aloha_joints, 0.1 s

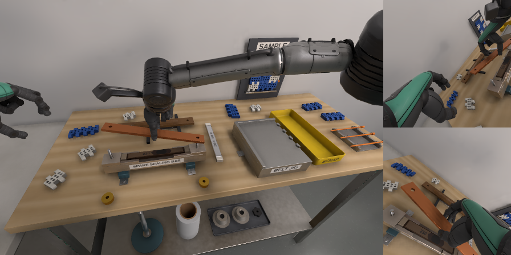R joints 118 24 -110 101 69 -66 85, 545 0 972, -1 4 -100, 100 -1 -1, 26, tips 18 24 124, 24 66 125, 7 63 125, -10 42 57, -20 38 54. L joints 132 85 -119 116 94 -36 1, 533 271 1048, 30 -17 -94, -81 47 -35, 50, tips 15 -14 124, 24 -79 125, 6 -80 126, -10 -40 66, -21 -39 59. Torso joints 237. Base. Head -12 31. Camera 146 -18 1300, 76 -17 -63, -20 -98 3
[2.296, 1.477, -2.072, 2.024, 1.640, -0.624, 0.019, 0.52, 0.015, -0.014, 0.124, 0.024, -0.079, 0.125, 0.006, -0.080, 0.126, -0.010, -0.040, 0.066, -0.021, -0.039, 0.059, 2.051, 0.420, -1.920, 1.755, 1.203, -1.157, 1.490, 0.27, 0.018, 0.024, 0.124, 0.024, 0.066, 0.125, 0.007, 0.063, 0.125, -0.010, 0.042, 0.057, -0.020, 0.038, 0.054, 0.237, 0.000, 0.000, 0.000, -0.202, 0.549]

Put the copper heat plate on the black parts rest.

[2.294, 1.478, -2.073, 2.017, 1.653, -0.622, 0.005, 0.52, 0.015, -0.014, 0.124, 0.024, -0.079, 0.125, 0.006, -0.080, 0.125, -0.010, -0.040, 0.065, -0.021, -0.039, 0.059, 1.993, 0.353, -1.920, 1.544, 1.228, -1.087, 1.358, 0.13, 0.019, 0.062, 0.109, 0.021, 0.048, 0.118, 0.005, 0.048, 0.117, -0.011, 0.043, 0.056, -0.019, 0.038, 0.054, 0.237, 0.000, 0.000, 0.000, -0.201, 0.549]
